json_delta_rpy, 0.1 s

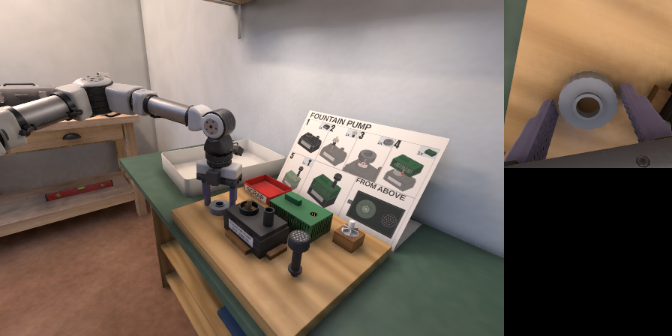R 746 -85 902, 0 1 -100, 58 -81 0, 65. Base. Camera 464 -595 1259, 56 73 -39, 81 -59 4

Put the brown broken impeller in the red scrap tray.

{"arm": {"position": {"x": 0.7, "y": -0.2, "z": 17.4}, "rotation": {"roll": -0.8, "pitch": -1.8, "yaw": -3.0}}}
